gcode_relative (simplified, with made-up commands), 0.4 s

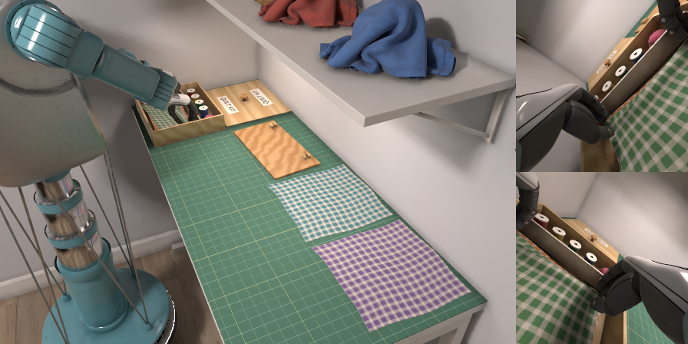R 482 37 845, 18 4 -98, 92 -36 15, 18, tips 15 30 124, 21 63 125, 4 63 125. L 553 229 846, 18 4 -98, -92 36 -15, 18, tips 15 -30 124, 21 -63 125, 4 -63 126. Base. Camera -240 -1102 1587, 55 59 -59, 71 -70 -4

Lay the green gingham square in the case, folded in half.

T1 G91 G1 X-3.5 Y1.4 Z34.8 A0.8 B2.9 C0.5 S18.1
T2 G91 G1 X-3.7 Y0.9 Z34.3 A1.1 B3.1 C0.7 S18.2
